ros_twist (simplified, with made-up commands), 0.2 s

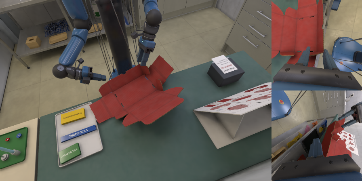R 347 -181 860, 15 85 -50, 8 49 87, 0. L 368 44 917, 29 -45 -84, -95 -8 -29, 44. Base. Camera 931 -118 1514, -55 10 -83, 32 94 -10

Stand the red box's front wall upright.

right_twist: {linear: {x: 0.000, y: 0.000, z: 0.000}, angular: {x: 0.00, y: 0.00, z: 0.00}}
right_gripper: {position: 0.000}
left_twist: {linear: {x: -0.035, y: -0.184, z: -0.013}, angular: {x: 0.01, y: 0.14, z: 0.64}}
left_gripper: {position: 0.044}
cmd_vel: {linear: {x: 0.000, y: 0.000}, angular: {z: 0.00}}
